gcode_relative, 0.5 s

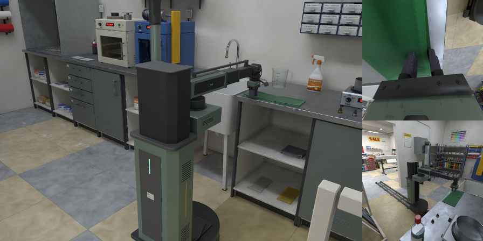R 719 -47 900, 0 -1 -100, -100 3 0, 29. Base. Camera -1202 -900 1485, 74 57 -36, 62 -79 1

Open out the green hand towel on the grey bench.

G91 G1 X6.9 Y0.4 Z0.0 A0.0 B0.0 C0.0 S18.0
